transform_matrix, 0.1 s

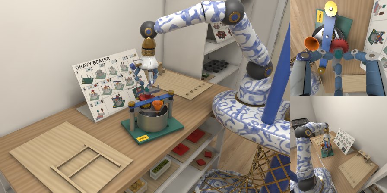R 413 400 1082, 1 3 -100, 83 -55 0, 28, tips 0 -23 132, 19 10 132, -19 11 132. Base. Camera -197 1098 1526, 59 -66 -47, -75 -67 0
matrix: 0.550 0.835 0.013 0.413 0.835 -0.550 0.027 0.400 0.029 -0.004 -1.000 1.082; gripper: 0.028; thumb: 0.000 -0.023 0.132; index: 0.019 0.010 0.132; middle: -0.019 0.011 0.132
base: 0.000 0.000 0.000

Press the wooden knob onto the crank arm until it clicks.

matrix: 0.550 0.835 0.011 0.413 0.835 -0.550 0.025 0.400 0.027 -0.005 -1.000 1.082; gripper: 0.030; index: 0.019 0.011 0.132; middle: -0.020 0.012 0.133
